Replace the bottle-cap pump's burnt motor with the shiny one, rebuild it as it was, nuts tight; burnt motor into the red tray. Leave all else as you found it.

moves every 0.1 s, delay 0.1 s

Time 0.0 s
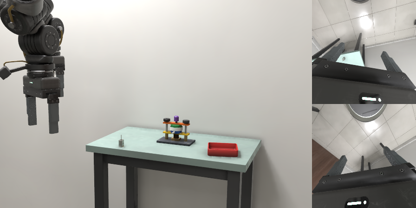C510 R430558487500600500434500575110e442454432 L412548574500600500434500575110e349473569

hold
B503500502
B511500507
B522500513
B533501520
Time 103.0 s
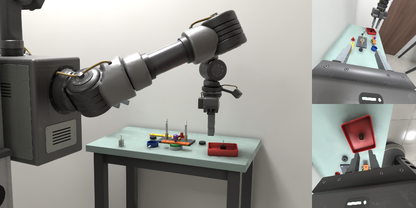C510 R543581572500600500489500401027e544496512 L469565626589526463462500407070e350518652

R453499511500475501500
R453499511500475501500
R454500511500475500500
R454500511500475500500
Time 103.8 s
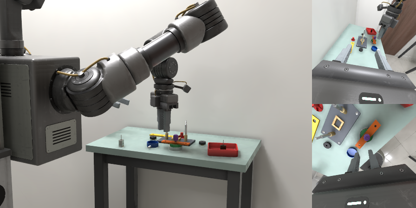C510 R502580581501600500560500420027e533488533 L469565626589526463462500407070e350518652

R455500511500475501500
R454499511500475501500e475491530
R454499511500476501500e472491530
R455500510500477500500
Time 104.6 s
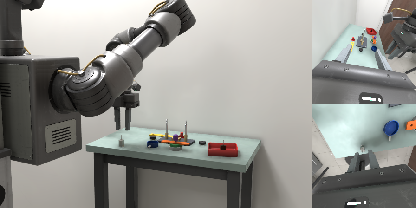C510 R470582589500600500595500468027e515485554 L469565626589526463462500407070e350518653

R499508500
hold
R500500500
hold
R500501500
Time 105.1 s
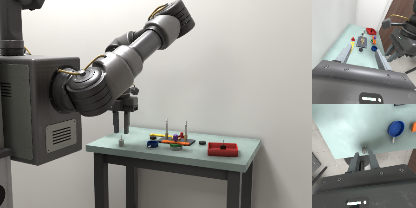C510 R470585589500600500595500469027e515487557 L469565626589526463462500407070e350518653

R500504500500501500500
R500509499500503500500
R500515499500504500500
R500519499500505500500
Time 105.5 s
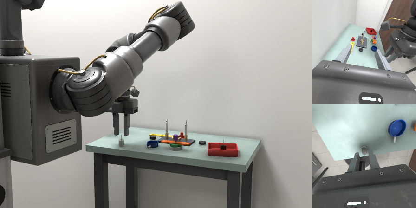C510 R470589589500600500594500465027e515490559 L469565626589526463462500407070e350518653

R500517499500505500500
R500512499500504500500e499506505
R500506499
hold
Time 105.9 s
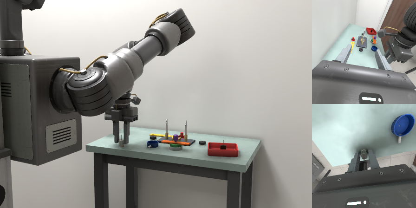C510 R470594588500600500592500460027e515493561 L469565626589526463462500407070e350518653

hold
R500500500500500500473
hold
hold
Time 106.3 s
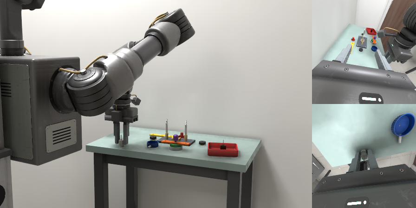C510 R470594588500600500592500460014e515493561 L469565626589526463462500407070e350518653

hold
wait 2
R500494500
R501487500500501500500
R505478502500505500500
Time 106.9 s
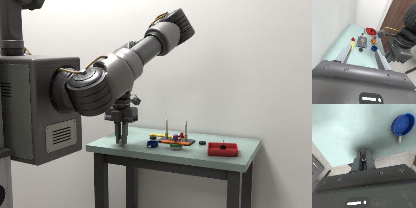C510 R470593588500600500592500460014e515491560 L469565626589526463462500407070e350518652

R512473504500511500500
R522477507500519500500
R531484510500527500500
R535490511500531500500e513498484
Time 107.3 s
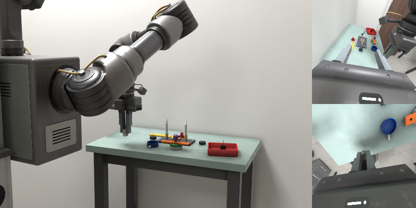C510 R476583591500600500581500441014e519487552 L469564626589526463462500407070e350518653

R537491512500533500500
R537491513500533499500
R537492512500533499500
R537492512500533500500
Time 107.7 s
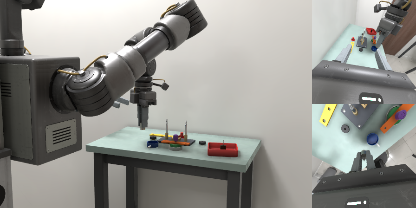C510 R492579596500600500544500410014e524488547 L469565626589526463462500407070e350518653

R537492513501533500500
R537492512500532499500e504501495
R536494512500532499500e502501498
R532500511500529499500
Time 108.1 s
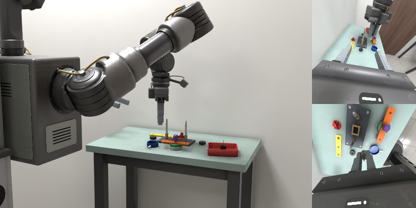C510 R509576601500600500495500400014e527489544 L469565626589526463462500407070e350518653

R528510509500525500500
R520523507500517500500
R511531504500510499500
R504527501
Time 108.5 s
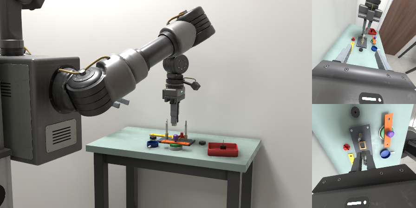C510 R519582605499600499464499407014e530497547 L469565626589526463462500407070e350518653

R501517500501501500500
R500508500
hold
hold
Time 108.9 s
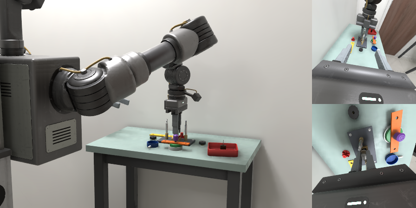C510 R520589605500600500461500408014e531500547 L469565626589526463462500407070e350518652

hold
R500501500
R500504499
R500505499
R500505499
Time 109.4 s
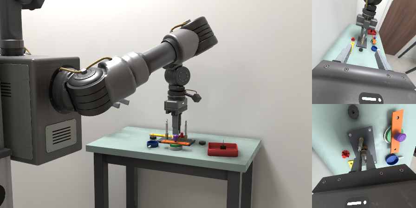C510 R520590605500600500462500408014e531501548 L469565626589526463462500407070e350518653

hold
hold
hold
R499502500
R499501499
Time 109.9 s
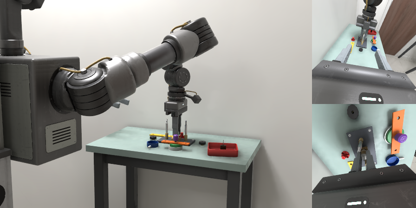C510 R520590605500600500462500408014e531501547 L469565626589526463462500407070e350518653

R498501499
R498500499
hold
R498499499
R499500499
R500501500
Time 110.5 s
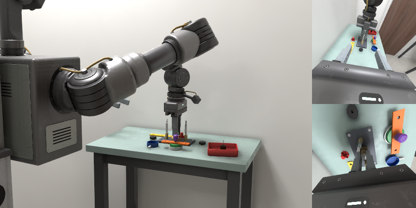C510 R519591605500600501462501408014e532501547 L469565626589526463462500407070e350518653

R501501500
hold
R500500500
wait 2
R500503500
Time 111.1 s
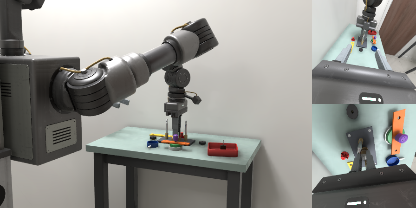C510 R520591605500600500462500408014e532501548 L469565626589526463462500407070e350518652

R500505500
R500504500
R500502500500500500513
hold
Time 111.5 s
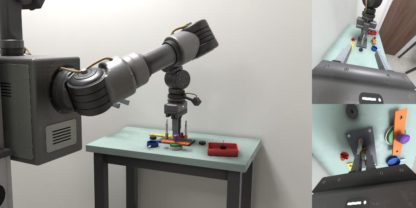C510 R520593605500600500462500408014e532502548 L469565626589526463462500407070e350518652

hold
hold
hold
hold
R500493500
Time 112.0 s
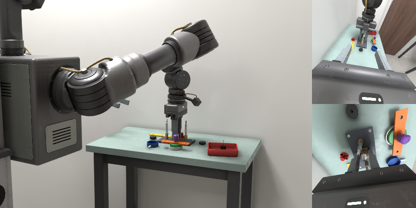C510 R520593605500600500462500408027e532502548 L469565626589526463462500407070e350518653

R500484500e496487497
R499470500
R498459502
R493459510
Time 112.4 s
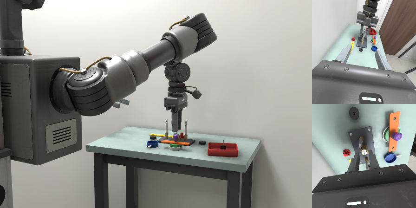C510 R519581605500600500462500408027e529495546 L469565626589526463462500407070e350518653

R488468520500500500507
R481484533
R477500541
R477518540500501500500
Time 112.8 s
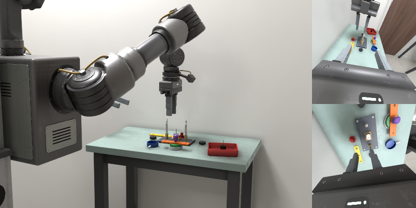C510 R512573618500600500462500408034e518492557 L469565626589526463462500407070e350518653

R481531533
R489540520
R496543508e499524513
R499535502
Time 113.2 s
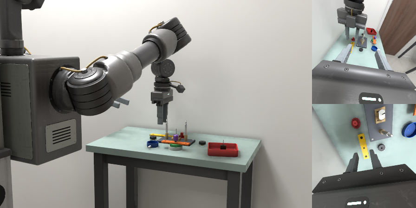C510 R506589628500600500461500408034e513502568 L469565626589526463462500407070e350518652

R500521500
R500509500
hold
hold
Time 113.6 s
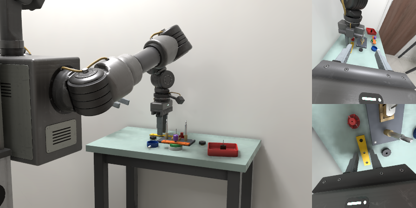C510 R507595628500600500461500408034e514506569 L469565626589526463462500407070e350518652

hold
R500502499
R500504499
R500505499
R500505500
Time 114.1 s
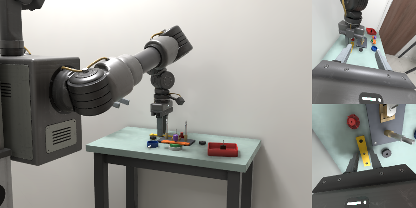C510 R507596628500600500461500408034e514506569 L469565626589526463462500407070e350518652

hold
R500501500
R500500500500500500466
hold
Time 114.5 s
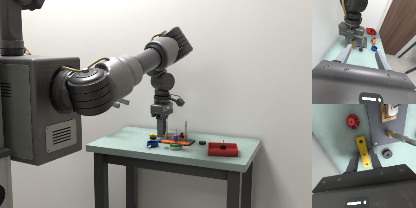C510 R507597628500600500461500408034e514507569 L469565626589526463462500407070e350518652

hold
hold
hold
hold
R500493499
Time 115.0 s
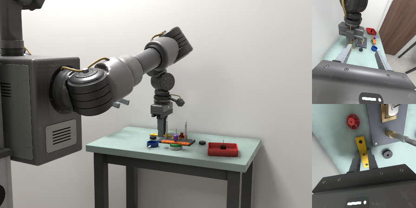C510 R507597628500600500461500408021e514507569 L469565626589526463462500407070e350518652

R500484499
R501470498
R502459495
R508456485
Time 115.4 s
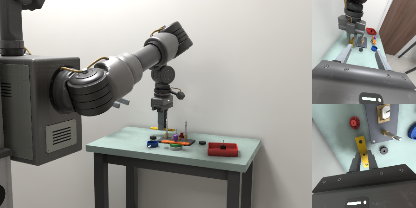C510 R507585627500600501461501408021e514500566 L469565626589526463462500407070e350518653

R515459473
R521469463499500500500
R524479460499499500500e522481463 L501500499
R521489465
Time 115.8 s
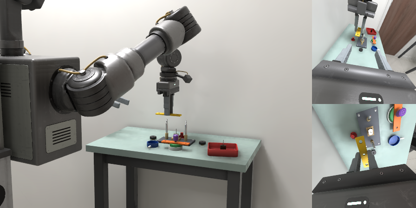C510 R515571613500600500462500408021e522490552 L469565626589526463462500407070e350518652

R515498473
R509507485
R504512494
R501509499
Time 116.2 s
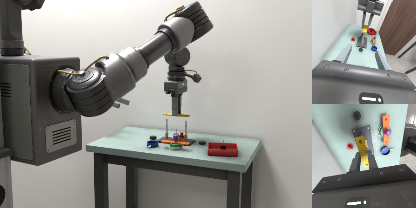C510 R520573605500600500462500408021e527490545 L469565626589526463462500407070e350518653

hold
R499500500
hold
hold
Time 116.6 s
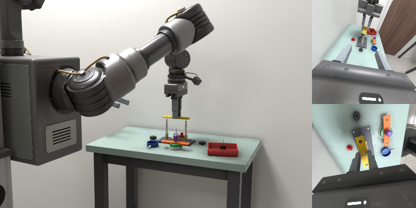C510 R519574605500600500462500408021e528491545 L469565626589526463462500407070e350518652

R500503500
R500507500
R500511499
R500512499
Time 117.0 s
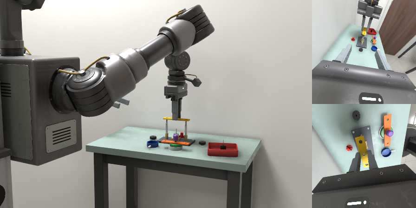C510 R519577605500600500462500408021e528493546 L469565626589526463462500407070e350518653

R500510500
R499507500
R499504500
hold
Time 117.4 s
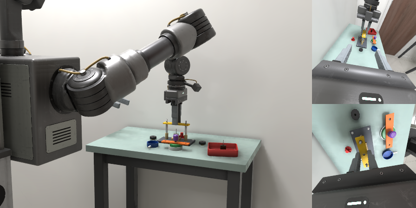C510 R519580605500600500462500408021e529495546 L469565626589526463462500407070e350518653

hold
hold
R500504500
R500510500
R500516500
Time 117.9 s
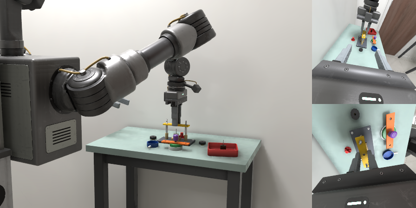C510 R519582605500600500462500408021e530496547 L469565626589526463462500407070e350518653

R501518500
R500515500
R500509500
R500504500
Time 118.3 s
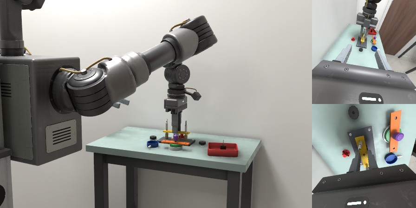C510 R519588605500600500462500408021e531500548 L469565626589526463462500407070e350518653

hold
hold
R500500500500500500513
hold
hold
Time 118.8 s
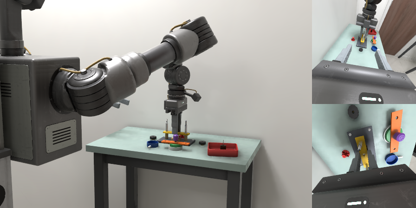C510 R520589605500600500462500408028e531500548 L469565626589526463462500407070e350518653

hold
hold
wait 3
R500494500
R500486500e496488497
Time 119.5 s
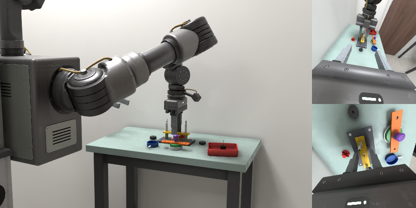C510 R520588605500600500462500408034e531499547 L469565626589526463462500407070e350518653

R498472499
R495462497500500500505
R487463491
R478472484500500500513e494478487
